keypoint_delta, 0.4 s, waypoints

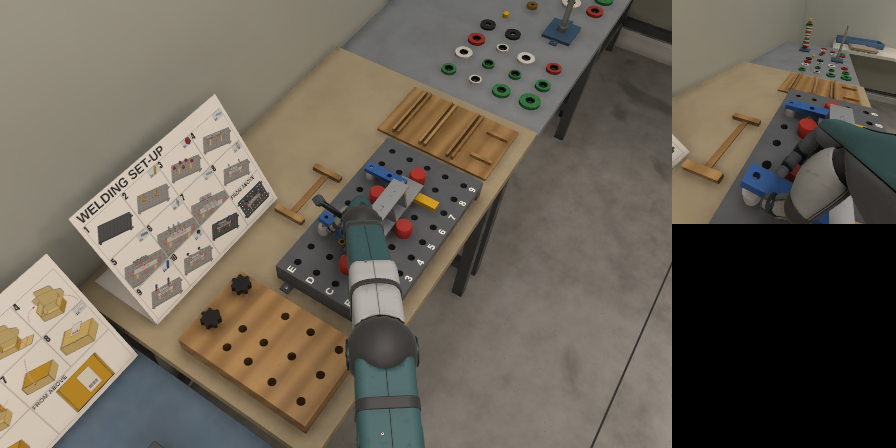R 5 1126 845, -49 84 22, 60 13 79, 12, tips 15 25 124, 16 60 124, 7 45 63. Base. Camera 2050, 0 80 60, 100 0 0

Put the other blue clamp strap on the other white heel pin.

R497508501508502512493498493t502526492i504477489m500500500 B500500500
